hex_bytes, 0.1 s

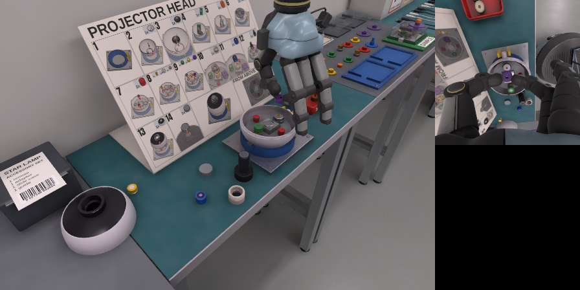R 119 334 526, 1 100 0, 51 0 -86, 15, tips 0 -22 158, 30 94 176, 0 17 160, -30 94 177. Camera 439, -3 66 75, 100 4 0

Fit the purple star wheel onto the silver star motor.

8077FE7FF800800800FF6800800800800800800800800800800800800
